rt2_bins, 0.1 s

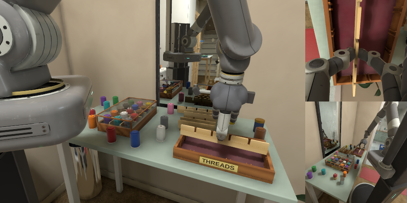R 554 30 99, 6 13 -99, 63 77 14, 0, tips 0 -11 175, 30 103 173, 0 10 177, -30 103 173. Base. Camera 222 -392 375, 23 92 -32, 97 -24 -1

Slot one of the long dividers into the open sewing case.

0 129 128 125 125 132 130 255 128 128 128 128 128 128 128 128 128 128 128 128 128 128 128
